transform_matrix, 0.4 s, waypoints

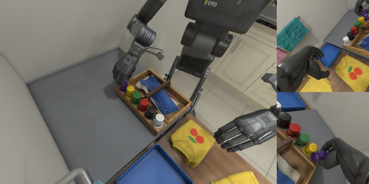R 412 -255 106, -2 -14 -99, 99 -17 0, 30, tips 15 26 124, 21 69 125, 4 71 126, -12 64 121, -27 66 109. L 510 179 193, 12 -12 -98, -69 70 -17, 55, tips 15 -12 124, 21 -82 125, 4 -82 125, -13 -83 122, -27 -85 109. Base. Camera 810 -18 608, -58 -24 -78, -47 88 8
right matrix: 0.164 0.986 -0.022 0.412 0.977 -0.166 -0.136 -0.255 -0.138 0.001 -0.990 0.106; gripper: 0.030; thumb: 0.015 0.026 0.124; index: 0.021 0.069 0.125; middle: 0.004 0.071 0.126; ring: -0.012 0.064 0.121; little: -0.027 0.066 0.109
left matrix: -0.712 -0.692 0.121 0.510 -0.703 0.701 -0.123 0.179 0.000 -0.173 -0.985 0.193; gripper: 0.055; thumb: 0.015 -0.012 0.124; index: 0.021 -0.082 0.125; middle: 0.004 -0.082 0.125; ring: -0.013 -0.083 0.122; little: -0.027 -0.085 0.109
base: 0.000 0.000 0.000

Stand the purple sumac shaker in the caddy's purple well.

right matrix: 0.164 0.986 -0.023 0.412 0.977 -0.166 -0.136 -0.256 -0.138 0.000 -0.990 0.093; gripper: 0.015; thumb: 0.016 0.037 0.122; index: 0.021 0.063 0.124; middle: 0.004 0.067 0.125
left matrix: -0.712 -0.692 0.121 0.510 -0.703 0.701 -0.124 0.179 0.001 -0.173 -0.985 0.193; gripper: 0.056; index: 0.021 -0.081 0.125; ring: -0.013 -0.082 0.122
